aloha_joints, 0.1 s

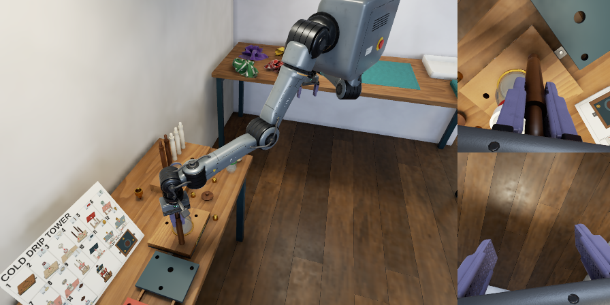R joints -6 -11 38 107 -39 -97 35, 329 -380 910, 0 1 -100, 58 82 0, 94. L joints 5 23 75 62 -19 -86 -83, 180 746 888, 1 0 -100, 42 91 0, 23. Torso joints 607. Base. Camera -439 1129 1763, 54 -57 -62, -73 -68 -1
[0.086, 0.407, 1.317, 1.088, -0.332, -1.500, -1.444, 0.24, -0.102, -0.188, 0.660, 1.866, -0.673, -1.701, 0.605, 1.00, 0.607, 0.000, 0.000, 0.000]

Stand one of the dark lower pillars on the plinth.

[0.083, 0.409, 1.308, 1.073, -0.325, -1.484, -1.444, 0.11, -0.103, -0.187, 0.659, 1.865, -0.673, -1.700, 0.606, 1.00, 0.607, 0.000, 0.000, 0.000]
